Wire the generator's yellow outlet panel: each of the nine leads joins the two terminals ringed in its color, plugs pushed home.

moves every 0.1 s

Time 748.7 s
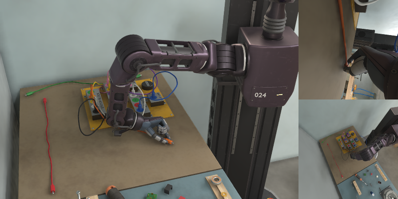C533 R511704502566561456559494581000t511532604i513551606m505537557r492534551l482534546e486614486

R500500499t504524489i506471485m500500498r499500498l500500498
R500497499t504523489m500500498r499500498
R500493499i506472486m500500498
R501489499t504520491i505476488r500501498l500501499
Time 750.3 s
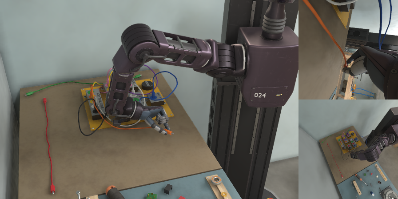C533 R511692501565562456559495581002t512529605i514549606m505538552r492536547l482535542e492605484

R501455501t502514495i502487495e521463503
R498454504503501504500t502517494i502485494e524460506
R495454508505502507500t502519492i502482492e524457517
R492456512508503511500t503521491i503480491e526455526
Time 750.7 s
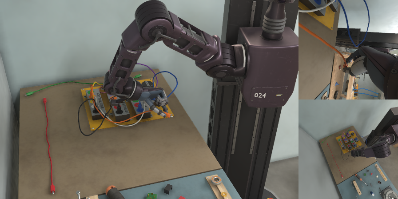C533 R509674503560568458561495579000t510531604i522547605m505538552r492536547l482535542e501590485

R490459516510503513500t503523490i500478489e526455539
R487466520512504515500t508523490i496477488e526467526
R485473522512504515500t512523490e525481501
R483481523513504515500t513523490i503477488e519496476
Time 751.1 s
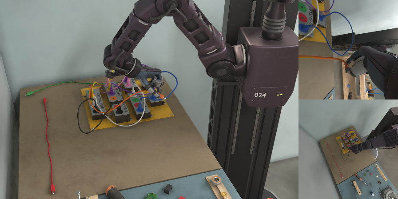C533 R503662512543584467566496575000t506532603i515548605m505538552r492536547l482535542e512576494

R482487523513504515500t513524489e513503473
R480491524513504515500
R480492526513504515500
R480492527514504515500
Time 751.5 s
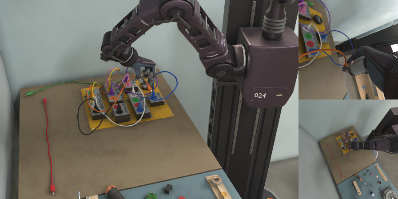C533 R495659522523595481571497571000t516530605i513548605m505538552r492536547l482535542e516576486

R481492526514504515500t502523490i504479490
R481493525514504515500t500525488i504477488
R480493526514505515500
R480493526515505514500i504477488
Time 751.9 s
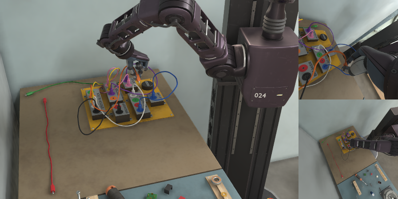C533 R486656532503600498575499566000t516530604i515549605m505538552r492536547l482535542e516578483

R480493526515505514500t499523490i503478490
R480494525515505513500t500525488i504476488
R481495525515505513500t499521491i503479491
R481500524515504512500t498514495i502486495
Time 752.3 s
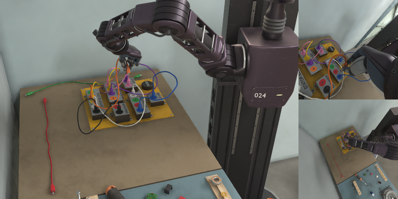C533 R477654543487597518580500560000t515531604i514549606m505538552r492536547l482535542e512583479

R482506523514504512500t498511496i502488496
R484517520513504510500
R485527519512504509500
R486534517511503508500
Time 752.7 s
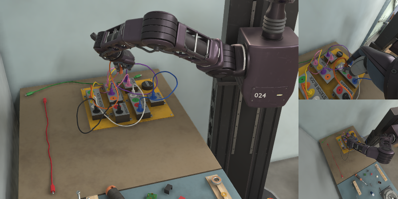C533 R471660551477591534583500557001t512530604i513550606m505538552r492536547l482535542e504593477

R487537517510503508500t501514495i502485494
R488539516510503507500t502516494i503482493
R487539516510503507500t502519492i504480491
R488536515510503506500t502521491i504478490
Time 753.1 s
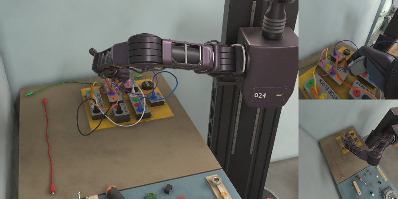C533 R465676559470582549585500553000t512530604i513549606m505538552r492536547l482535542e495608477

R490531513508502505500t503523490i504476488
R493522509506502504500t504525489i505475488
R496513506504501503500t504521491i504478490
R499505502t503514495i503486494
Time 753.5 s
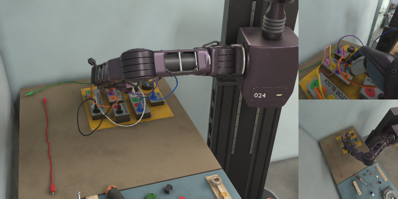C533 R462684562467577555586500551000t511531604i513549606m505538552r492536547l482535542e490619478

Rt503511496i502488495
R501500500
hold
Rt502512496i501488496
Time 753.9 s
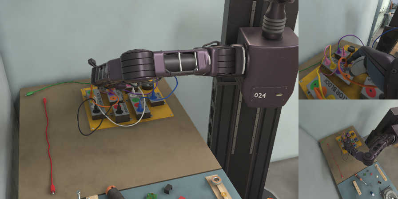C533 R462685562467576556586500551001t512530604i514549605m505538552r492536547l482535542e490619478

R501500499t502511497i501490497
R501502499499500500500t501510497i501491497
R501505500498500500500t501509497m500500501
R501507500497500499500t501508498i501491497l500500501
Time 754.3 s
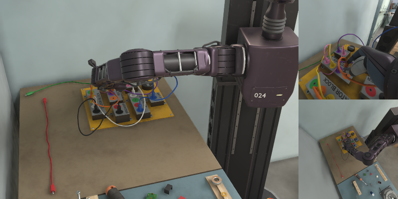C533 R462686562467577554586501551001t511530604i513549606m505538552r492536547l482535542e489619478

R501508500497500499500i501492498
R500509499496500499500t502508498m500499501r500500501
R500509500497500499500m500499502l501499501
R501507500497500499500
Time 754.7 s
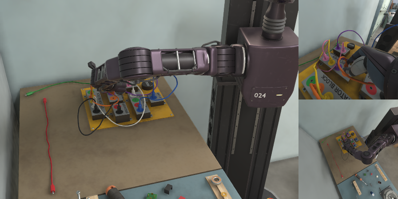C533 R461690562469580551586501550001t512530605i513550606m506537554r492536548l482535544e488619481

R501504500
hold
Rr500499501l500500501
hold
hold
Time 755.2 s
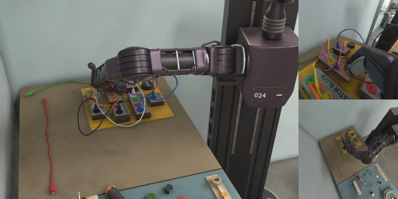C533 R461691562469581550586502551001t512530605i513550606m506537555r492535549l482534545e488619481

hold
R502501500t502511497i502489496
R502503500500499500500i502488496m500501499r500501499l500500499
R502505500r500501498
R501506500t502512496i502488496m500501499
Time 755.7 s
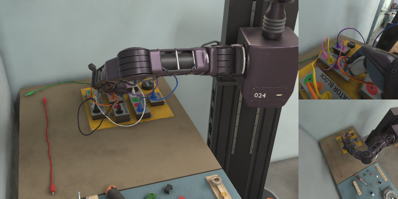C533 R462692562469581550586502551001t512530605i513549606m506538554r492536548l482534544e487620481

R501506500m500500499l500501499
R501506500
R501505500
Rt501514495i502485494
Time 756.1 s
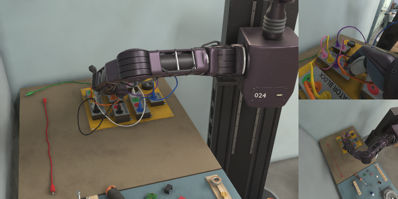C533 R462694562469581550586502551001t514530605i513549606m506538553r492536547l481535543e487621482

R500503499t501516494i503483493
R500503499t501518493i504481492
Rt501520492i503479491
Rt501522491i504477490
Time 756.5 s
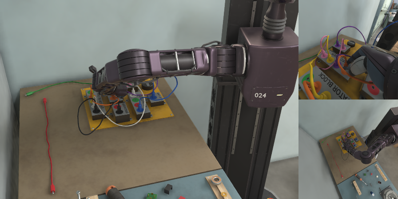C533 R462694562469581550586502551000t514530605i513549606m506538553r492536547l481535543e487621482

Rt501523490i504477489
R500502500500496501500t503531484i506469482
R500503500500488501500t503533481i506467479
R501504500500481500500t503534481i506466479
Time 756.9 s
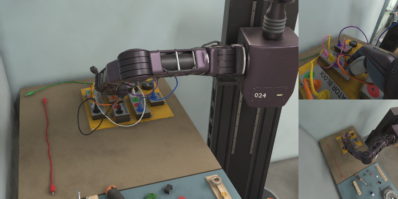C533 R462694563463580547581502559000t514531604i514549606m506538553r492536547l481535543e487621481

R501504500500478500500
R500504499i507466479
R499504498499502500500
R498504497499515500500
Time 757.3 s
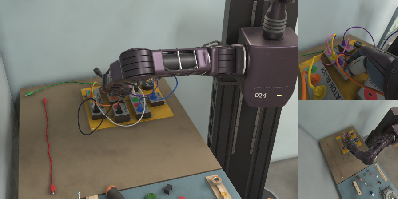C533 R462694562459580543574502567000t514531604i514549606m506538553r492536547l481535543e489620480

R497504498499521500500
R497504498500522500500
R497503498499522500500
R497504498499523500500
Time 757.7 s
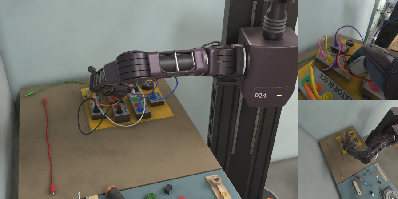C533 R462694562471580552589502546000t514531604i514549606m506538553r492536547l481535543e486623483

R497504498499523500500
hold
R500504499499498500500
R501504500499484500500
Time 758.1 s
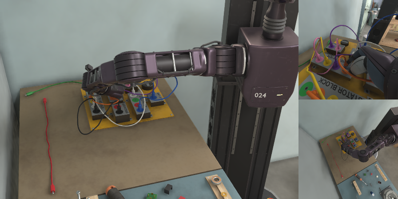C533 R461694562481580556595502530000t514531604i514549606m506538553r492536547l481535543e484625486

R502504499499478500500
R501504499500482500500
R500503499500490500500
hold
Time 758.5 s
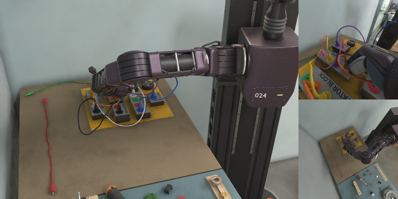C533 R462694562469580551586501551000t514531604i514549606m506538553r492536547l481535543e487623482

hold
R500504499499491500500
R501505499499483500500
R501506499499478500500
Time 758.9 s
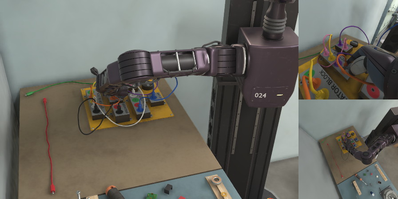C533 R462695562462580546579501562000t515531604i514549606m506538553r492536547l481535543e488621480

R501507499499480500500
R499506498499493500500
R497506497499509500500
R495506497499519500500
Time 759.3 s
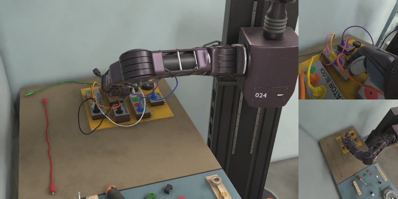C533 R462695562461580545577501564000t516532604i514549606m506538553r492536547l481535543e488621480

R496506498499522500500
R496505498499522500500
R496504498500522501500
R496504498500522501500
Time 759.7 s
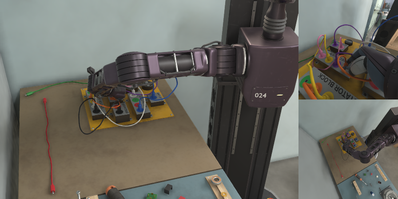C533 R461695562475580555592501540000t514531604i514549606m506538553r492536547l481535543e486624483

R497504499499520501500
R499504499499506500500
R500504500499491500500
R502504500499481500500
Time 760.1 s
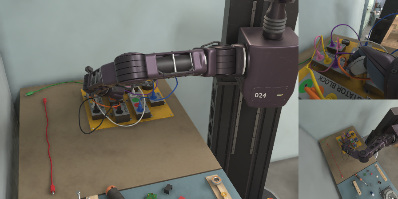C533 R461696562477580555593501536000t513531604i514549606m506538553r492536547l481535543e484626485

R502504500499479500500
R501504500499485500500
hold
hold
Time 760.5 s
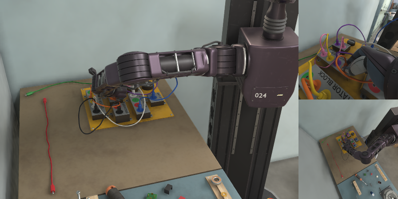C533 R462696562469581550586501551000t515531605i513548606m506538553r492536547l481535543e486623482

hold
hold
R500505500500491500500
R500506500500483500500
R501506500499478501500
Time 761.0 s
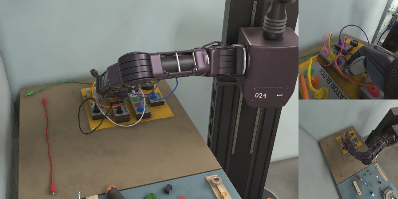C533 R462696562464580548581501559000t516531605i513548605m506538553r492536547l481535543e487623480

R500506500499480501500
R499506500499493500500
R497506499499509500500
R496506498499519500500
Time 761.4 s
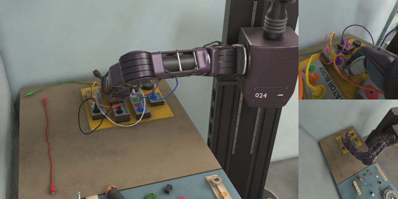C533 R462696562459580544574501567000t518530605i514547605m506538553r492536547l481535543e488622479

R495506498499522500500
R495507499499522500500
R496507499499522501500
R496507499499522501500
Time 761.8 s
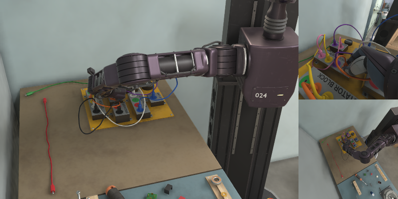C533 R461696562475580555592501540000t515531605i514548605m506538553r492536547l481535543e485625483

R496507499499520500500
R498508500498506500500
R500508500498490500500
R501508500499481500500
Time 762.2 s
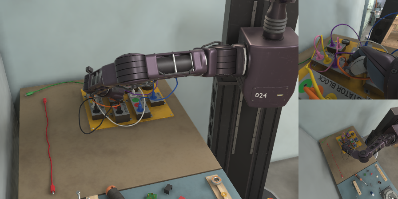C533 R461696562477580555593502537000t514531604i514548606m506538553r492536547l481535543e484626485

R501508500499479500500
R500508500499485500500
hold
hold
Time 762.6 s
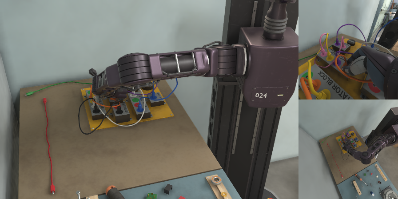C533 R462696562468580551586501551000t516531605i514548605m506538553r492536547l481535543e486624481

hold
hold
R499507500499492500500
R500506501499483500500
R501505501498478500500
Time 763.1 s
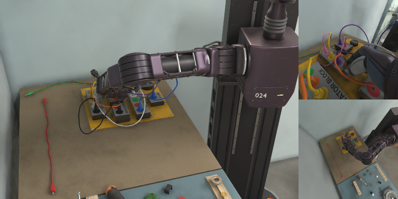C533 R462696562464580548581501559000t517531605i514548605m506538553r492536547l481535543e487623480

R500505501498480500500
R498505500499493500500
R497505499499509500500
R496505498499519500500
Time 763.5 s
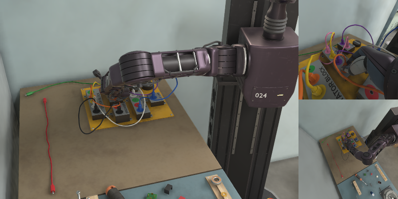C533 R462696562461580545577501564000t518530605i514547605m506538553r492536547l481535543e488622479

R495505498499521500500
R496505499499522501500
R496505499499522501500
R496505499499523501500
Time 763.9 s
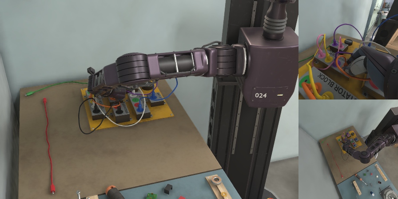C533 R461696562473580553590502543000t515531605i514548605m506538553r492536547l481535543e485625483

R496506499499520500500
R498506500499506500500
R500506500499490500500
R501506500499480500500
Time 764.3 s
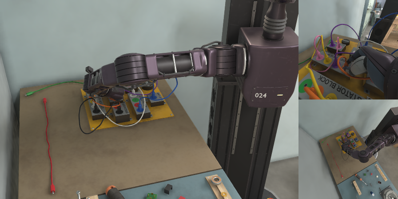C533 R461696562477580555593502537000t514531604i514549606m506538553r492536547l481535543e484626485

R501506500499479500500
R500506500499486500500
hold
R499506500499498500500
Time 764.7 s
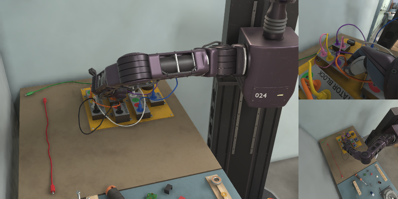C533 R462696562469580551586501551000t515531605i514548606m506538553r492536547l481535543e486624482

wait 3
R499504500t501531483i506469482
R499503500t499517493i503483492m500499504r500500502l500500501
R499502500t498500499i500500499m500498506r500499503l500499503
R499501500t497494500i499506500m500499505r500498507l501498504
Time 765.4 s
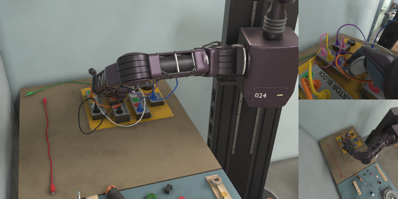C533 R462696562469580550586501551000t515530605i514549605m506537555r492536548l481535544e487624482

R499500499t497493500i499506500
R500498499t497493500i499505500m500500502
R502494498t499497500r500500502l500500501
R503490497t500500501i499500500m500500502l500500501
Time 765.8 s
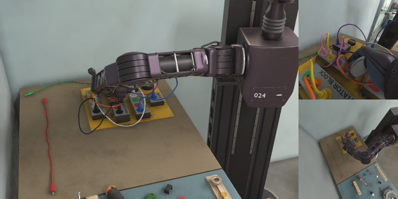C533 R461695562469581550586502551010t512523604i513556605m506536560r492534555l482533547e487623481

R504486495t500501500i500499500m500500502l500500501
R504481494l500500501
R505473492500499500500l500500501
R506466490500498499500l500500501
